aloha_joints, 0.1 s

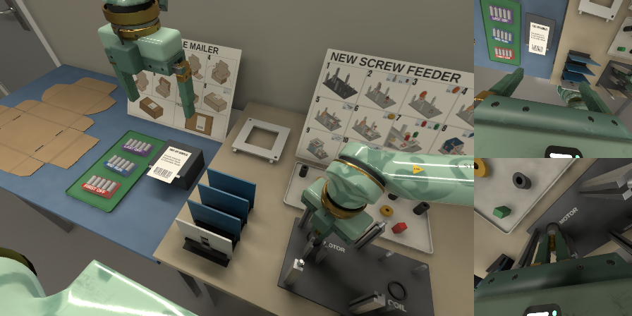R joints 96 20 -111 110 -122 83 -83, 385 -53 908, 1 0 -100, -49 -87 0, 11. L joints 130 63 -108 119 147 -115 92, 394 293 1134, 0 0 -100, 0 -100 0, 110. Torso joints 351. Base. Camera 133 31 1383, 59 26 -76, 39 -92 0
[2.273, 1.105, -1.891, 2.075, 2.563, -2.003, 1.603, 1.00, 1.673, 0.354, -1.938, 1.923, -2.136, 1.455, -1.453, 0.10, 0.351, 0.000, 0.000, 0.000]

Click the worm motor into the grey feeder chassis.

[2.272, 1.105, -1.891, 2.075, 2.562, -2.003, 1.603, 1.00, 1.672, 0.354, -1.939, 1.924, -2.137, 1.455, -1.452, 0.20, 0.351, 0.000, 0.000, 0.000]
